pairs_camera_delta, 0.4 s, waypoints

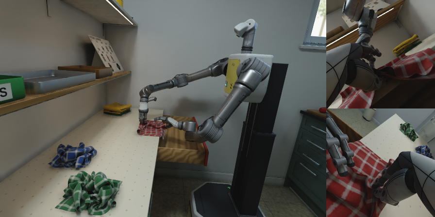R -144 100 1380, -8 97 23, 0 23 -97, 0, tips 17 43 134, 26 54 136, 2 52 134, -11 50 131. L -9 144 1399, -73 52 44, 57 82 -4, 57, tips 20 -55 130, 35 -126 127, 9 -131 136, -14 -122 129. Base. Camera 1313, 7 -96 -26

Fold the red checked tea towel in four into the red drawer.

R: position x=+0 y=+0 z=+0 thumb thumb_x=+5 thumb_y=+36 thumb_z=-19 index index_x=-7 index_y=-23 index_z=-11 middle middle_x=+3 middle_y=-10 middle_z=-6 ring ring_x=+0 ring_y=+2 ring_z=+1 | L: position x=+0 y=+0 z=+0 rotation rx=-0.2 ry=-0.4 rz=+0.2 grip=-26 thumb thumb_x=+0 thumb_y=+0 thumb_z=-1 index index_x=-3 index_y=+26 index_z=+7 middle middle_x=-1 middle_y=+29 middle_z=+7 ring ring_x=+1 ring_y=+27 ring_z=+6 | base forward=+0 left=+0 turn_left=+0.0
